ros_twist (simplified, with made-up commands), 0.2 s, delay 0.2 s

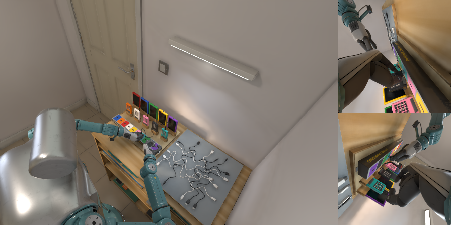R 562 24 932, 95 20 -22, -21 98 -1, 11, tips 17 28 107, 18 66 108, 7 43 74. L 543 172 876, 87 13 -48, -19 98 -8, 3, tips 15 -33 124, 16 -58 125, 7 -45 63. Base. Camera 161 -456 1843, 49 50 -71, 77 -63 9

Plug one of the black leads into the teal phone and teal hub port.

right_twist: {linear: {x: 0.000, y: 0.000, z: 0.000}, angular: {x: 0.00, y: 0.00, z: 0.00}}
right_gripper: {position: 0.011}
right_thumb: {thumb_x: 0.000, thumb_y: 0.000, thumb_z: 0.000}
right_index: {index_x: 0.000, index_y: 0.000, index_z: 0.000}
right_middle: {middle_x: 0.000, middle_y: 0.000, middle_z: 0.000}
left_twist: {linear: {x: -0.004, y: -0.004, z: -0.005}, angular: {x: -0.12, y: -0.06, z: 0.00}}
left_gripper: {position: 0.000}
left_thumb: {thumb_x: 0.000, thumb_y: 0.000, thumb_z: 0.000}
left_index: {index_x: 0.000, index_y: 0.000, index_z: 0.000}
left_middle: {middle_x: 0.000, middle_y: 0.000, middle_z: 0.000}
cmd_vel: {linear: {x: 0.000, y: 0.000}, angular: {z: 0.00}}
